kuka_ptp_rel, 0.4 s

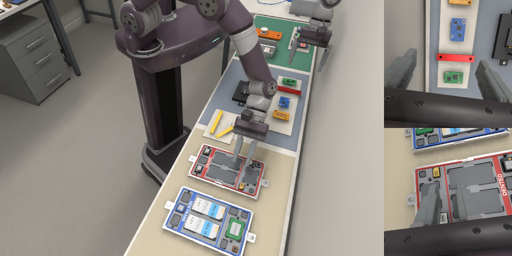R joints -17 36 51 62 112 -49 138, 531 -209 913, 29 -64 -71, -91 -41 0, 28. L joints 13 32 2 112 26 35 73, 456 220 1012, 9 -24 -97, -95 -31 -2, 94. Torso joints 764. Camera 756 -625 1550, -49 46 -74, 69 73 0

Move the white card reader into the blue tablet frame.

R: PTP_REL {A1 -3.67, A2 5.00, A3 -2.53, A4 -3.64, A5 3.15, A6 -2.26, A7 -0.42}
